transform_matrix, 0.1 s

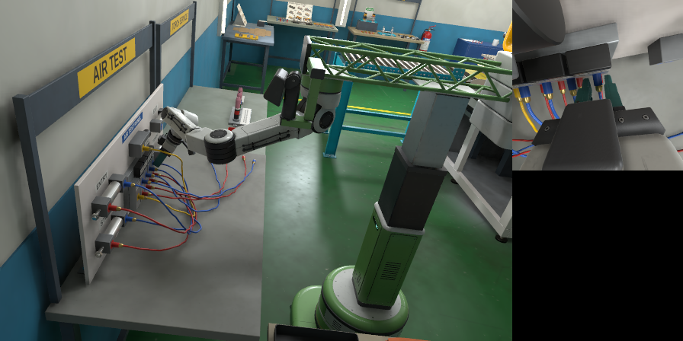R 914 -92 146, 49 0 -87, 0 -100 0, 27. Base. Camera 546 1331 953, -2 -87 -49, -99 -4 12
matrix: 0.870 0.003 0.493 0.914 0.002 -1.000 0.003 -0.092 0.493 -0.001 -0.870 0.146; gripper: 0.027
base: 0.000 0.000 0.000

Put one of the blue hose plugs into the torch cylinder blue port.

matrix: 0.870 0.003 0.493 0.912 0.002 -1.000 0.003 -0.092 0.493 -0.001 -0.870 0.149
